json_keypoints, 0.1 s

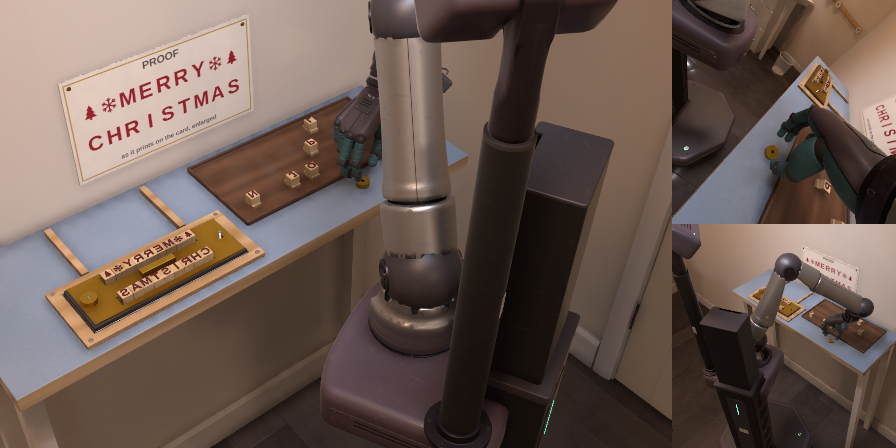R 274 -286 43, 1 4 -100, 25 97 4, 37, tips 15 21 125, 24 72 125, 6 73 126, -10 40 66, -22 39 59. Base. Camera -205 874 1013, 31 -68 -66, -90 -43 2
{"arm": {"points": [272.6, -291.2, 162.4, 266.8, -313.9, 41.4, 281.1, -258.9, 43.7], "thumb": [15.2, 20.7, 124.5], "index": [24.0, 72.3, 125.1], "middle": [6.3, 72.6, 125.5], "ring": [-9.8, 40.5, 65.7], "little": [-21.7, 39.0, 59.4]}, "base": [0.0, 0.0, 0.000]}

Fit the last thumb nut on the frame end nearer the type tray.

{"arm": {"points": [272.6, -290.6, 154.0, 266.5, -313.9, 33.1, 280.8, -258.8, 35.2], "thumb": [15.3, 20.7, 124.6], "index": [24.0, 72.4, 125.0], "middle": [6.3, 73.4, 125.0], "ring": [-9.8, 40.5, 65.0], "little": [-21.4, 39.0, 58.7]}, "base": [0.0, 0.1, 0.000]}
